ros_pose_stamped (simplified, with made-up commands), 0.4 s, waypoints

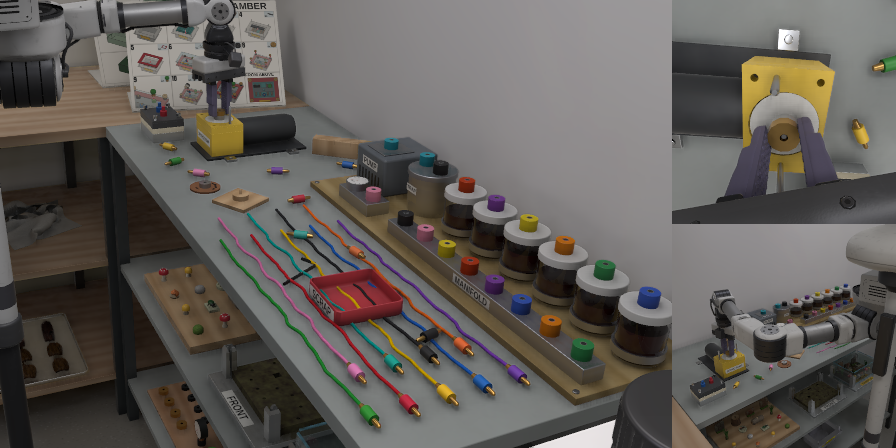R 720 231 96, 0 0 -100, -99 -16 0, 25. Base. Camera -174 -1436 680, 54 73 -41, 82 -58 5
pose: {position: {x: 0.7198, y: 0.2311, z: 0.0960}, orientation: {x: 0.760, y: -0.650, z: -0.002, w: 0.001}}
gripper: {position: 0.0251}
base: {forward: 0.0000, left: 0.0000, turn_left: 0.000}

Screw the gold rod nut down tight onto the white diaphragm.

pose: {position: {x: 0.7199, y: 0.2308, z: 0.0965}, orientation: {x: 0.410, y: -0.912, z: -0.002, w: 0.000}}
gripper: {position: 0.0000}
base: {forward: 0.0004, left: -0.0001, turn_left: 0.000}
